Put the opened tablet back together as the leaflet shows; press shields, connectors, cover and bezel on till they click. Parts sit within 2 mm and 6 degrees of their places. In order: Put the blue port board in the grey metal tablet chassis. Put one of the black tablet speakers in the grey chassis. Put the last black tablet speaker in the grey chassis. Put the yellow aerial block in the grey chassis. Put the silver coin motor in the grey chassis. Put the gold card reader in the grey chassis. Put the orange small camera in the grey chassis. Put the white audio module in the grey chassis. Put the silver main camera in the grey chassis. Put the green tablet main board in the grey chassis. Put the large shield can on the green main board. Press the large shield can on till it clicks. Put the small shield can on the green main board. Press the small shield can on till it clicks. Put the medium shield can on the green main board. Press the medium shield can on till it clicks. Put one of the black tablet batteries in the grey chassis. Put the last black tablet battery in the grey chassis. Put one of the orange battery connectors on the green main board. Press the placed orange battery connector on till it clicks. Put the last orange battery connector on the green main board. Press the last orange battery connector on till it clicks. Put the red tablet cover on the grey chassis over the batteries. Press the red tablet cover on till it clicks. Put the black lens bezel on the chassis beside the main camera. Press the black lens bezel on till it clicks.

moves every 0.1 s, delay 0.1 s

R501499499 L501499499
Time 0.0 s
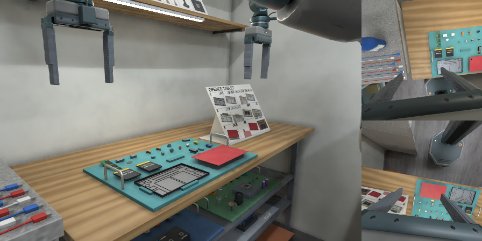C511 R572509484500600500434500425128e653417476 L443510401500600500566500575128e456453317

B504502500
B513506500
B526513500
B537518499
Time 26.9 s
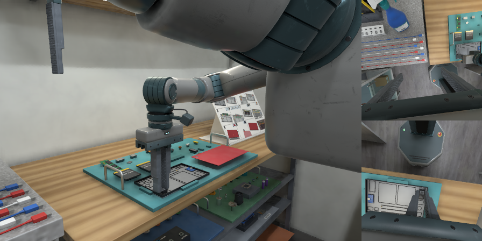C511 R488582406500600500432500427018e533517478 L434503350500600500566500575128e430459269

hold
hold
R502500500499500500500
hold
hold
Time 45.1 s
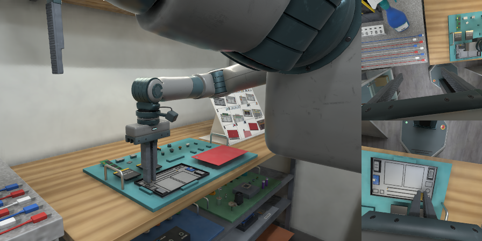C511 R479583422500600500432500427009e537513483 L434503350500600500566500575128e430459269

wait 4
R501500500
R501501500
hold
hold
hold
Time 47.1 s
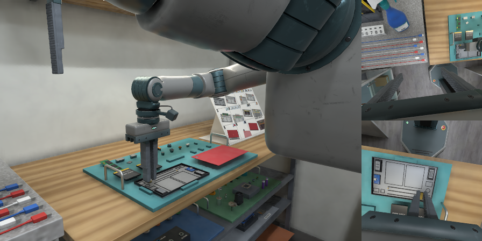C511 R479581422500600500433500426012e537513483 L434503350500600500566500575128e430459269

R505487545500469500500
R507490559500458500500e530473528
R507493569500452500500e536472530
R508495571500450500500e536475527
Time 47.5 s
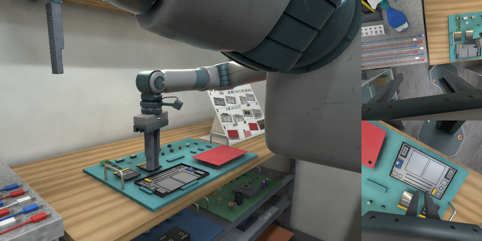C511 R480577438500600500465500406018e544507490 L434503350500600500566500575128e430459269

R507497571500449500500e536484523
R508499571500449501500e535489520
R507501571500449501500e530491516
R508504571501449501500e529493514
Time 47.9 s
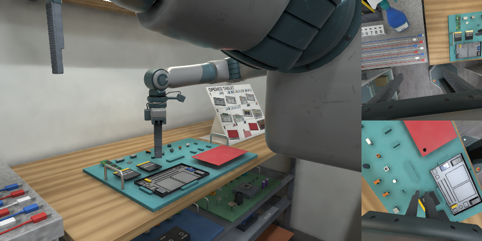C511 R482577462500600499523499403018e556500499 L434503350500600500566500575128e430459269

R507506565501453501500e522495510
R506508551501463500500
R504508533501475500500
R502508517
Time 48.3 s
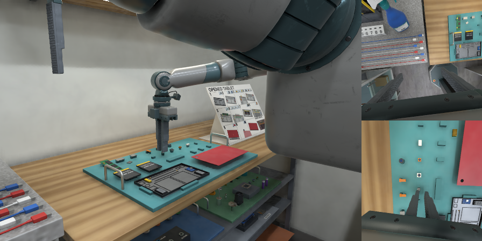C511 R484580484500600499570499429018e566498503 L434503350500600500566500575128e430459269

R501507507
R501505502
R501503500
hold
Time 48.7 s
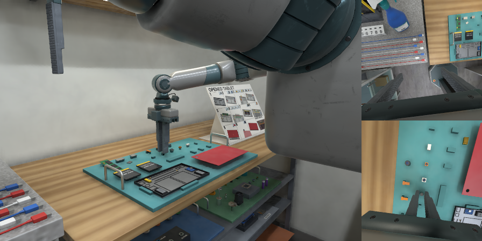C511 R484582485500600500573500432018e566499503 L434503350500600500566500575128e430459269

hold
hold
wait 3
R502500500500500500493
hold
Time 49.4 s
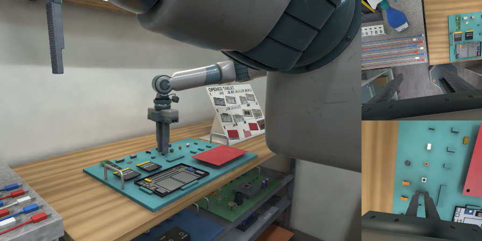C511 R484582485500600500573500432018e566499503 L434503350500600500566500575128e430459269

hold
hold
R501498500
R501495500
R500492493
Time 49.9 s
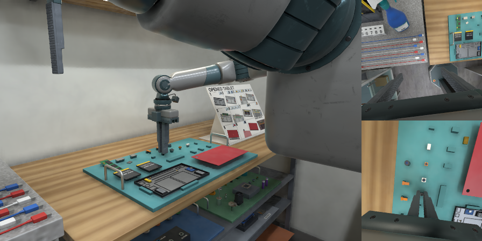C511 R484582485500600500573500432012e566499503 L434503350500600500566500575128e430459269

R499488480
R497486461
R495485440
R494488425e469497487
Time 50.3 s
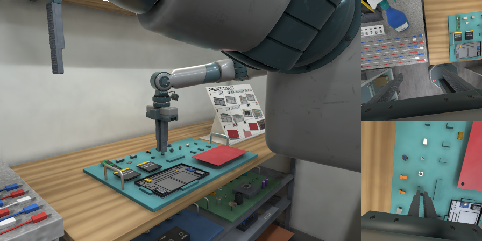C511 R483578477500600500573500432012e565498503 L434503350500600500566500575128e430459269

R494492418
R494496416
R494499415
R494503415
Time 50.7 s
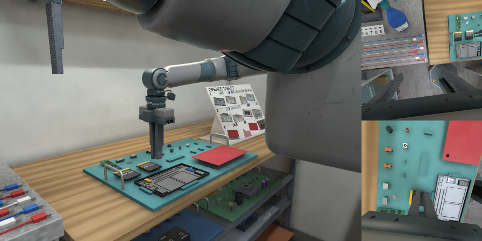C511 R480576446500600501573501432012e549498495 L434503350500600500566500575128e430459269

R495506415499499500500
R495509426
R497510445e468510472
R499511467
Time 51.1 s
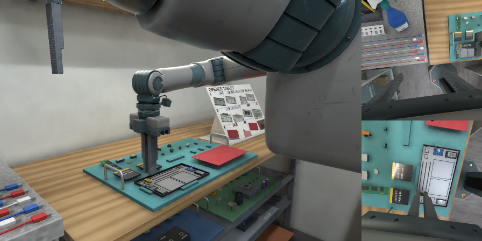C511 R478578422500600501574500432012e537502486 L434503350500600500566500575128e430459269

R500510485
R501509495
R501506499
R501504499
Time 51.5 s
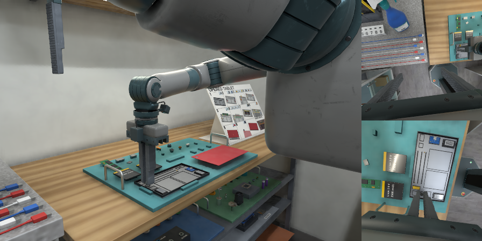C511 R478582417500600500574500432012e532505481 L434503350500600500566500575128e430459269

hold
hold
hold
hold
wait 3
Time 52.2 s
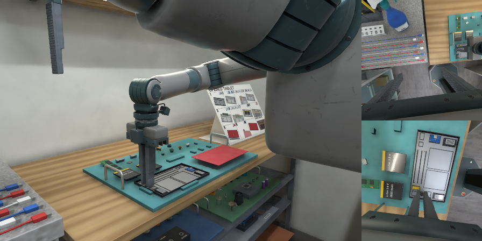C511 R478583416500600500574500432012e532505481 L434503350500600500566500575128e430459269

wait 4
R501500500500501500500
hold
hold
hold
R502500500500500500503
hold
hold
R501499500
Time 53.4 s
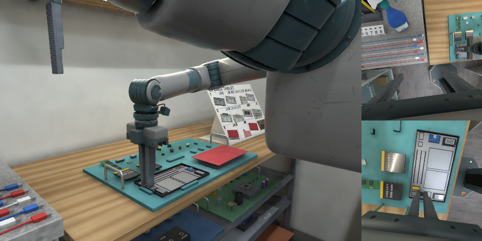C511 R478583416500600500573500432012e532505481 L434503350500600500566500575128e430459269

hold
hold
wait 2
R501494500
R502489502500499500500
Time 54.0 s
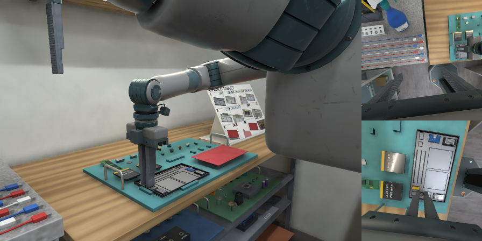C511 R478583416500600500573500432015e532505481 L434503350500600500566500575128e430459269

R508485511500493500500
R516485524500486501511
R527485543500475501500
R537486559500466500500
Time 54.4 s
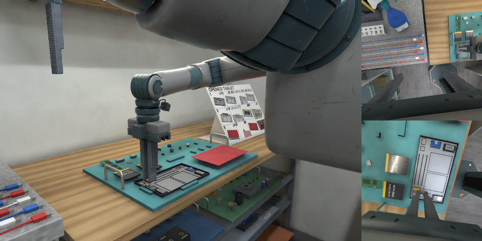C511 R481579421500600500580500440026e538501487 L434503350500600500566500575128e430459269

R543489568500460500500
R546491571500458500500
R546493571500458500500e573482537
R546495572500457500500e572482530
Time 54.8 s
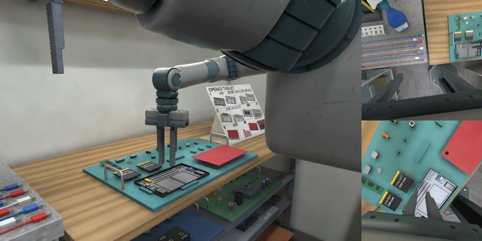C511 R493576441499600500597501475026e555497499 L434503350500600500566500575128e430459269

R546497572501457499500
R546501572501457499500
R546504572501457500500
R544507570500459500500
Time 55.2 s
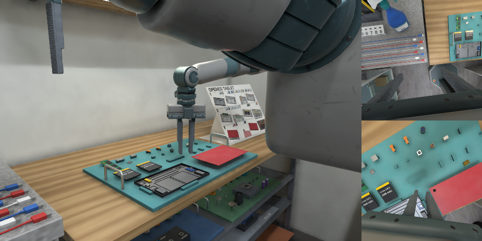C511 R508575465500600500597500525026e580491508 L434503350500600500566500575128e430459269

R536509556500467500500
R526510539501476500500
R514512520501487500500
R506513508e504503500
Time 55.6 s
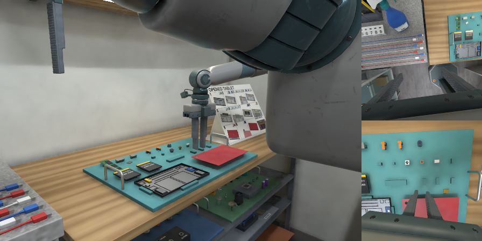C511 R520578486500600499579501562026e600491511 L434503350500600500566500575128e430459269

R501513502
R500512500
R500509499
R501506499
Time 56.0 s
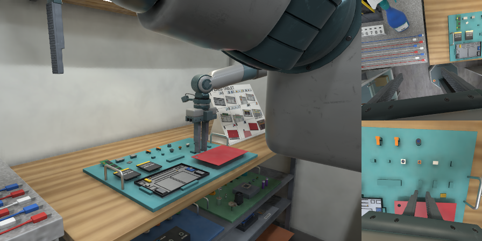C511 R522582488500600500575500566026e601492511 L434503350500600500566500575128e430459269

hold
hold
R501500500
hold
hold
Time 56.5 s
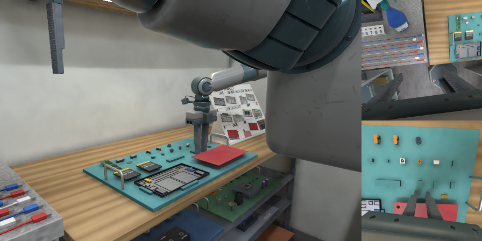C511 R522584488500600500575500566026e601493510 L434503350500600500566500575128e430459269

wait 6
R501495499
R502490500500499500500
R508485506500497500500
R515484513500495500500
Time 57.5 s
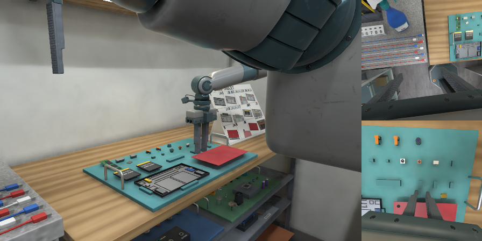C511 R522582488500600500575500566026e602492511 L434503350500600500566500575128e430459269

R527484525500491500500
R536487533500489500500
R535494532500489500500
R527502523500492500500
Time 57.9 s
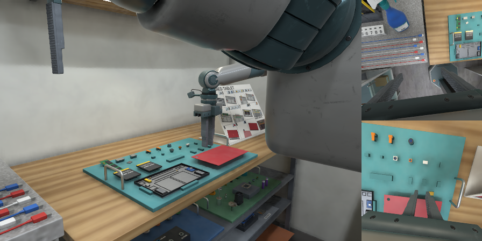C511 R531578497500600500568500573026e611490510 L434503350500600500566500575128e430459269

R515509512
R506513505e502501500
R501514501e495504500
R500512500e495503501
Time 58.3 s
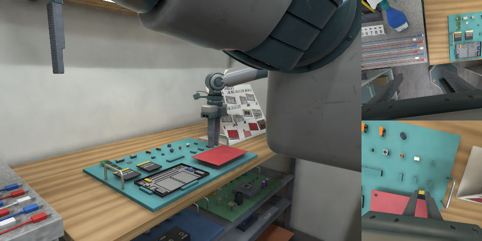C511 R536581501500600500564501577026e618490510 L434503350500600500566500575128e430459269

R501509499
R501506499
hold
hold
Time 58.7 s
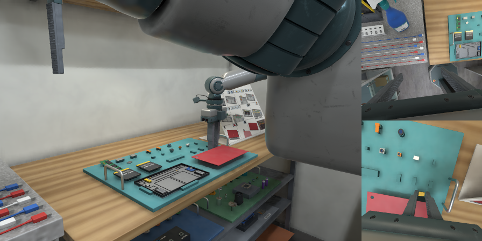C511 R536584501500600500564500577026e617491510 L434503350500600500566500575128e430460269

hold
hold
R501499500
hold
hold
hold
hold
hold
hold
R500499499
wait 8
R501500499500499500493
hold
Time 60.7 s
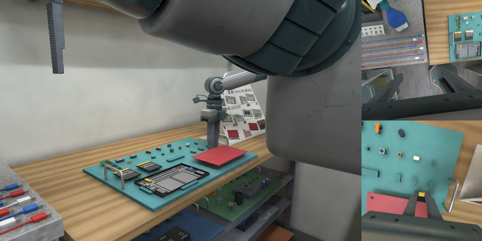C511 R536584501500600500564500577026e617491510 L434503350500600500566500575128e430460269

hold
hold
R500496499
R501491499
R500485500
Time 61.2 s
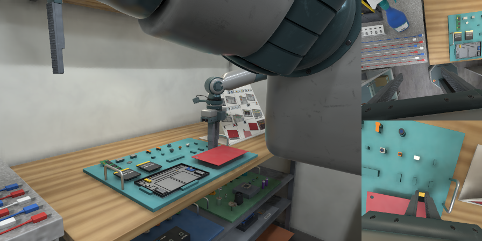C511 R536584501500600500563500577020e617491510 L434503350500600500566500575128e430460269

R501482500
R497481495
R492483484500501500500
R482485468
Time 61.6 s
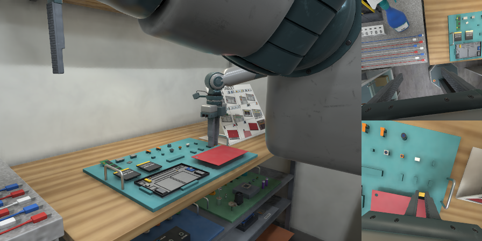C511 R535579501500600500563500577020e618490510 L434503350500600500566500575128e430460269

R472488452
R464490441500501500500e447496503
R461493434
R460494432
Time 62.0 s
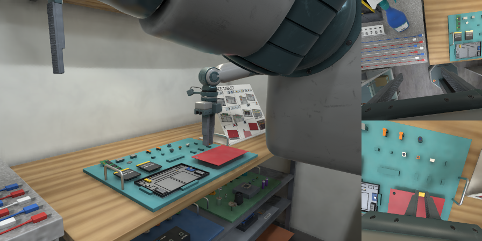C511 R527575487500600500564500577020e607489511 L434503350500600500566500575128e430460269

R460495432500501500500
R460497432
R461499432499501500500
R461501432499501500500
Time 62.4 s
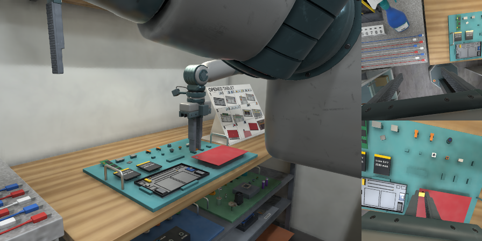C511 R513573464500600501565500576020e583489509 L434503350500600500566500575128e430460269

R460503433e425506473
R461505433500502500500
R461506433
R461508433
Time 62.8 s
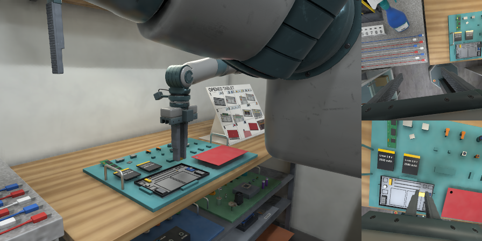C511 R499574441501600500566499575020e557491500 L434503350500600500566500575128e430460269

R461510433499501501500
R466511442
R475512456
R485510474
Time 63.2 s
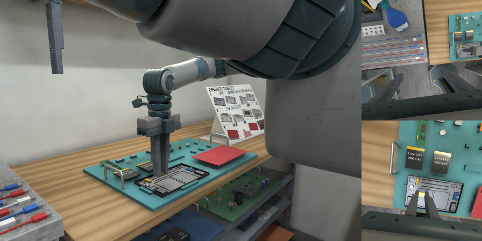C511 R484578417501600500567499574020e532497483 L434503350500600500566500575128e430460269

R494509488
R499507496
R501505499
R501503500
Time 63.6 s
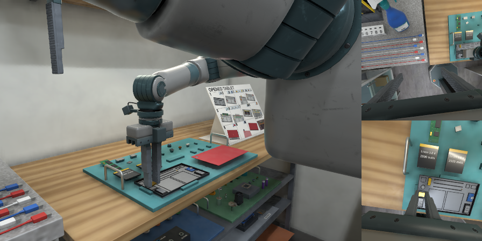C511 R482581412500600500568500574020e530499481 L434503350500600500566500575128e430460269

hold
hold
hold
hold
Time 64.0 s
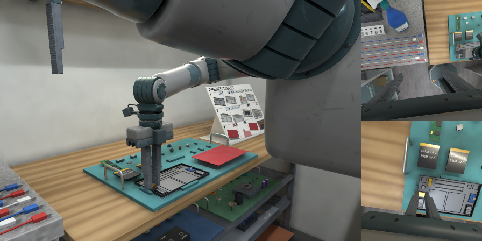C511 R481582412500600500568500574020e530500481 L434503350500600500566500575128e430460269

hold
hold
R502499501
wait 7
R501499500500500500503
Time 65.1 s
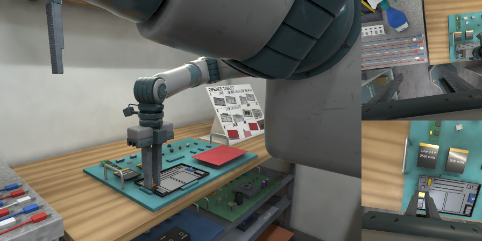C511 R482582412500600500567500574020e530500481 L434503350500600500566500575128e430460269

hold
hold
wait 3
R502497500
R502494502
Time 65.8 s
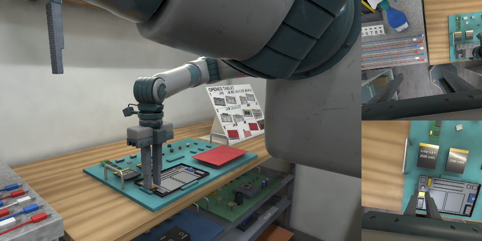C511 R482582412500600500568500574023e530500481 L434503350500600500566500575128e430460269

R504490512
R507487526500500500493
R511487546e531484528
R515488562e543484535
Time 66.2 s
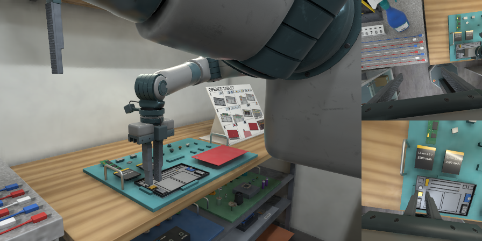C511 R482580416500600500567500574019e532498483 L434503350500600500566500575128e430460269

R517490574
R518492578
R518495578
R518496578
